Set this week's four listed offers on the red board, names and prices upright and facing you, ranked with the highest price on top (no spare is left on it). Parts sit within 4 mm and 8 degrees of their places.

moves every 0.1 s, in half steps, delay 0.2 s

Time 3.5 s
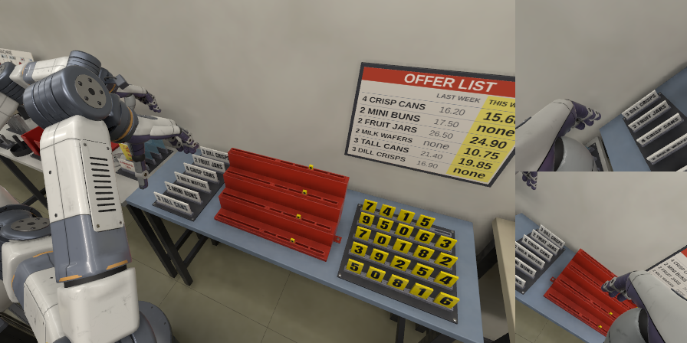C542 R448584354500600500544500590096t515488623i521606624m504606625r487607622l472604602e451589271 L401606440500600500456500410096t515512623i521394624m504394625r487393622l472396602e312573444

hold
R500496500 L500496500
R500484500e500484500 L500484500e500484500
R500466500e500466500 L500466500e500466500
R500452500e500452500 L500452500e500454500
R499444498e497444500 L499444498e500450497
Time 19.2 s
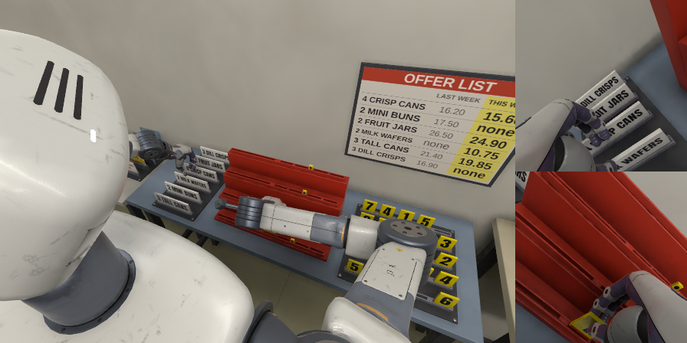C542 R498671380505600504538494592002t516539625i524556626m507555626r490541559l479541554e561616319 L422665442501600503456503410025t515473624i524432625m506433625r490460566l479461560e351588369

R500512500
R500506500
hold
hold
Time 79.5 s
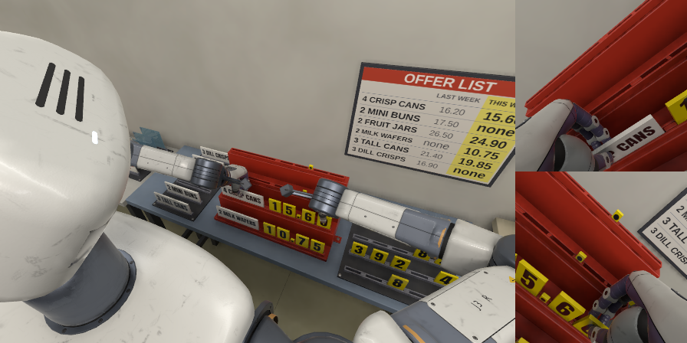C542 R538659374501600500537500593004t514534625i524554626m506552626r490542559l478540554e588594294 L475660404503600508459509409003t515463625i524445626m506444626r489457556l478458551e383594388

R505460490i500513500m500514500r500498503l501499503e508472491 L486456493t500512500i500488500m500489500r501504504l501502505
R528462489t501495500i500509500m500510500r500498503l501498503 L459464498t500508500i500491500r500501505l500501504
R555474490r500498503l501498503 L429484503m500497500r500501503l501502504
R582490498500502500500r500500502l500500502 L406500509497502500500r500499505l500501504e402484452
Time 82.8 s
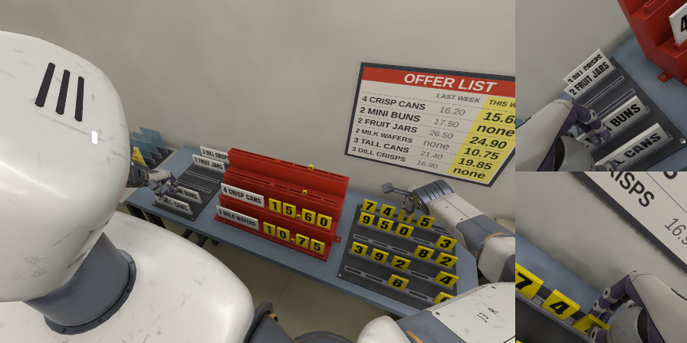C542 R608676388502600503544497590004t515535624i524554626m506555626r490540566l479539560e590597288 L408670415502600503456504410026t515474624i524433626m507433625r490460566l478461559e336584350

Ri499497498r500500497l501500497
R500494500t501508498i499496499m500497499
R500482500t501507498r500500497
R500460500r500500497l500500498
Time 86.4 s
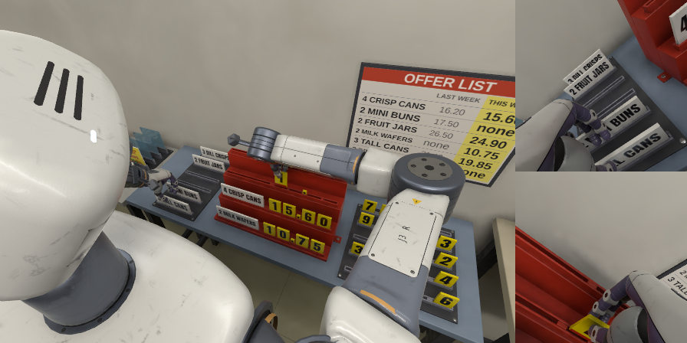C542 R509639403503600506547493588002t515536624i524553626m507554625r490541559l479540554e563584327 L408670415502600503456504410026t515474624i524433626m507433625r490460566l478461559e336584350

R500510500
R500514500
R500514500
R500514500
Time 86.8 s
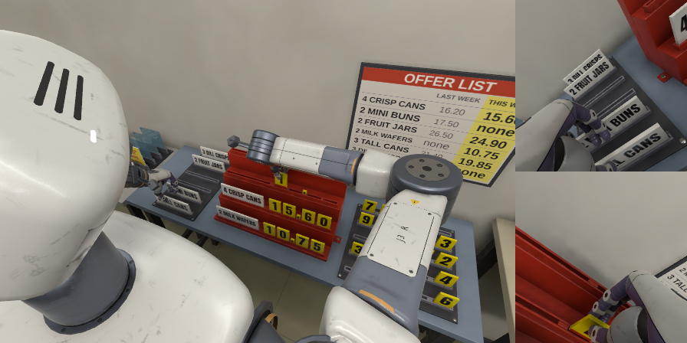C542 R509640402503600507548493587002t515536624i524553626m507554625r490541559l479540554e562584328 L408670415502600503456504410026t515474624i524433626m507433625r490460566l478461559e336584350

R500512500
hold
hold
hold
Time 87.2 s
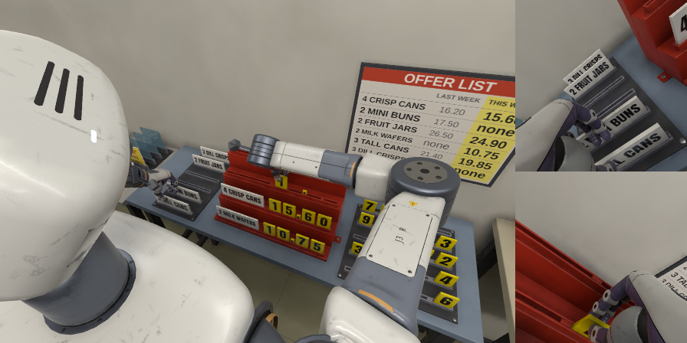C542 R509643403503600507548493587002t515536624i524553626m507554626r490541559l479540554e562586328 L408670415502600503456504410026t515474624i524433626m507433625r490460566l478461559e336584350

hold
hold
R500502500
Rt502506499r499501499
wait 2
Rt501503499i500498499m500499499
R502500499t500500499i500499500m500499500r501499500
R500496497t500498500i500502500m500502500
R499488496t500496500i499505500m500504500
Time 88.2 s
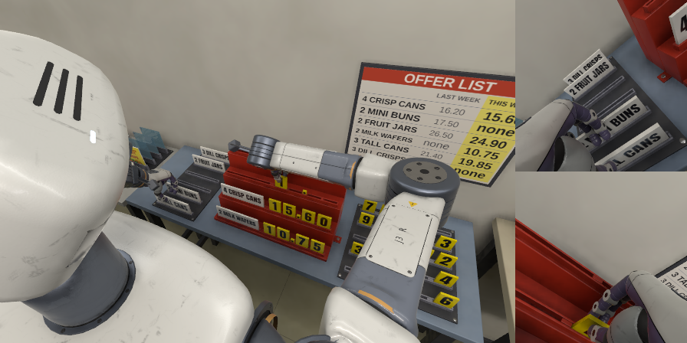C542 R509643402503600507548493587003t515536625i524553626m507554625r490542559l478540553e562586328 L408670415502600503456504410026t515474624i524433626m507433625r490460566l478461559e336584350

R499474493t500490500i499514499m500513500r500500502l500500502
R504462489t500489500i500514500m500512500r499500503l500500503
R523470478t500494500i500510500r499500504l500500503
R545488467t500499500i500503500r500500503
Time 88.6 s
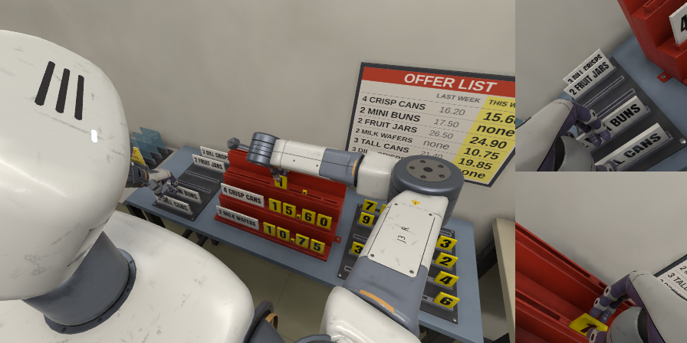C542 R509640401503600507548493587017t515529624i523561626m507562626r491541560l478540554e563584327 L408670415502600503456504410026t515474624i524433626m507433625r490460566l478461559e336584350

R570504456r500500502l500500502
R586512450498498501500r500500502
R594518447r500500502
R592520445497498500500r500500502l500500501
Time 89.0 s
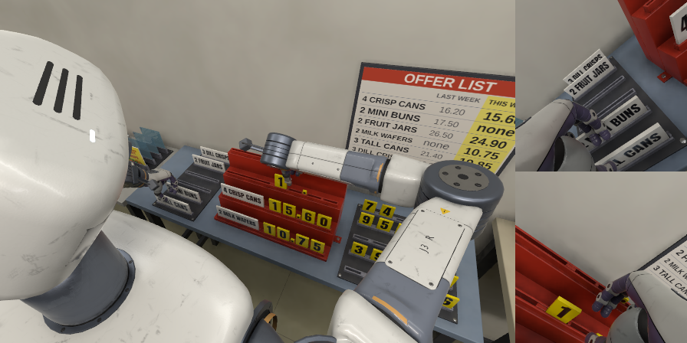C542 R519638394503600507548493588027t515526624i523567626m507568625r490541563l478540557e571582320 L408670415502600503456504410026t515474624i524433626m507433625r490460566l478461559e336584350

R592522445497498500500
R592522448
R596528455498498501500r500499501l501499501
R596534468
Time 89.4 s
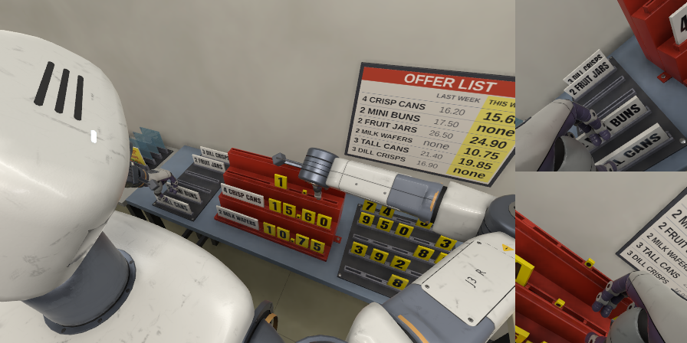C542 R539642382503600505546494588026t515526624i523567626m507568625r490541566l478540558e585583302 L408670415502600503456504410026t515474624i524433626m507433625r490460566l478461559e336584350

R596546489497498500500
R588556511497498500500
R581566531498498501500
R573570540
